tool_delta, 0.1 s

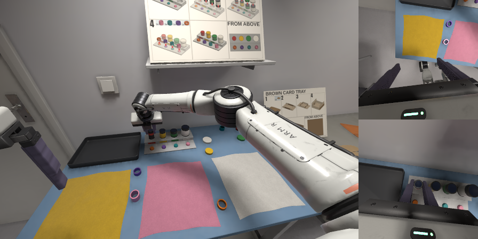R -153 419 551, -8 87 49, 99 0 17, 29. L -310 250 129, 0 100 0, 91 0 42, 128. Base. Head -25 32. Camera 490, 0 53 85, 100 0 0

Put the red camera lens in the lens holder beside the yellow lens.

R501500506500500500472 L500500500 B500500500 E501501
